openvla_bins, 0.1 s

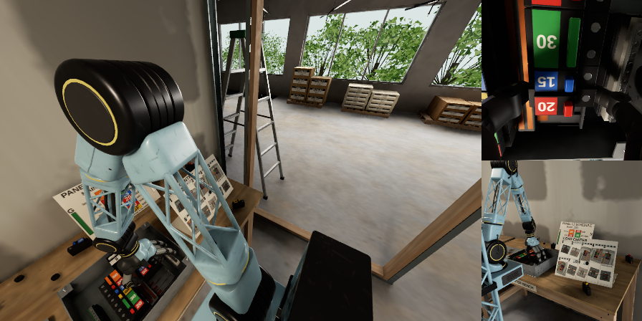R -376 449 664, 4 80 60, 52 -53 67, 69, tips 0 -47 176, 30 94 176, 0 45 178, -30 95 176. Base. Camera 836, 0 -83 -56

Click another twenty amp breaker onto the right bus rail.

128 130 130 128 128 128 91 128 128 128 128 128 128 128 128 128 128 128 128 128 128 128
